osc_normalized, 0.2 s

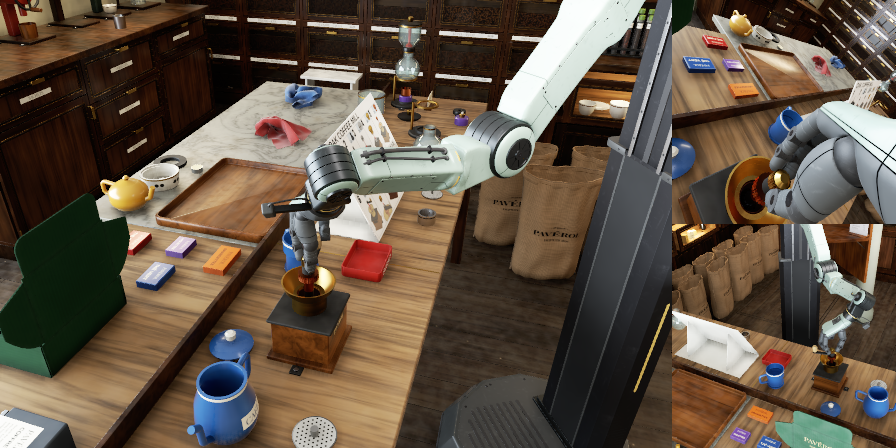R 679 56 218, 0 0 -100, 0 -100 0, 21, tips 19 33 148, 31 72 150, 9 73 150, -13 48 79. Base. Camera 821 919 817, -19 -83 -52, -97 22 0

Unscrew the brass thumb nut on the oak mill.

[0.000, 0.001, 0.000, -0.001, 0.000, 0.143, 0.71, 0.002, 0.038, -0.009, -0.003, 0.006, -0.002, -0.006, -0.008, -0.007, 0.000, 0.000, 0.000, 0.000, 0.000, 0.000]
